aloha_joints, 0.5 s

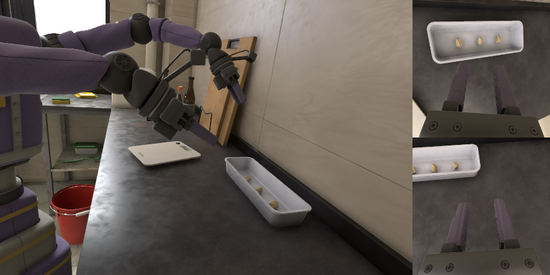R joints 95 7 -87 71 -127 42 32, 539 114 215, 67 51 -53, 67 -73 14, 30. L joints -31 127 21 69 125 -42 32, 497 403 249, 62 5 -79, 50 -80 34, 30. Torso joints 291. Camera 709 -258 342, -40 87 -30, 89 45 11
[-0.546, 2.213, 0.362, 1.197, 2.189, -0.736, 0.563, 0.44, 1.661, 0.123, -1.511, 1.234, -2.215, 0.739, 0.551, 0.44, 0.291]

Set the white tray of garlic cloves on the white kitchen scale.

[-0.708, 2.324, 0.264, 1.018, 2.144, -0.803, 0.695, 0.44, 1.574, -0.082, -1.421, 1.047, -2.644, 0.933, 1.200, 0.44, 0.291]
